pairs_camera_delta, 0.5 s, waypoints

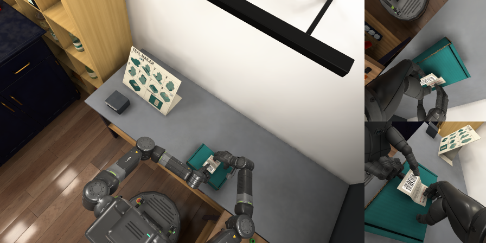R 233 259 1307, -7 47 88, -70 -65 30, 57, tips 15 11 125, 21 83 125, 4 83 125, -12 84 122, -27 85 109. L 150 270 1262, 61 -44 66, 21 -71 -67, 11, tips 15 -30 124, 15 -68 125, 7 -44 73, -10 -40 66, -21 -39 59. Base. Camera 1374, 8 -40 -91

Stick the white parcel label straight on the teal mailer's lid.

R: position x=+0 y=+4 z=+4 rotation rx=-0.7 ry=+0.2 rz=-0.2 grip=+3 thumb thumb_x=+0 thumb_y=+0 thumb_z=+0 index index_x=+0 index_y=+0 index_z=+1 middle middle_x=+0 middle_y=+4 middle_z=+2 ring ring_x=+0 ring_y=+0 ring_z=+0 little little_x=+0 little_y=+0 little_z=+0 | L: position x=-1 y=+1 z=+0 grip=-2 thumb thumb_x=+0 thumb_y=+0 thumb_z=+0 index index_x=+0 index_y=+5 index_z=+0 middle middle_x=+0 middle_y=+0 middle_z=+1 ring ring_x=+0 ring_y=+0 ring_z=+0 little little_x=+0 little_y=+0 little_z=-1
